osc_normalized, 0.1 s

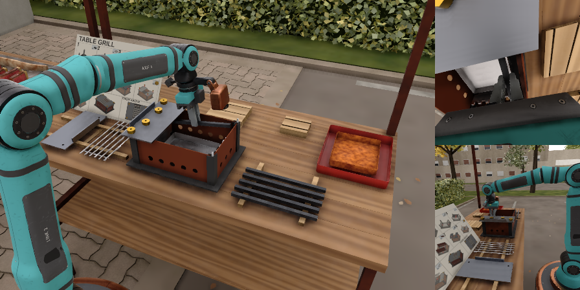R 678 32 115, 5 -17 -99, 96 27 0, 11. Base. Camera -106 -711 796, 62 52 -59, 64 -77 0

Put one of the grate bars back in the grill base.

[0.000, 0.002, -0.051, 0.016, 0.006, 0.001, 1.00, 0.000, 0.000, 0.000]
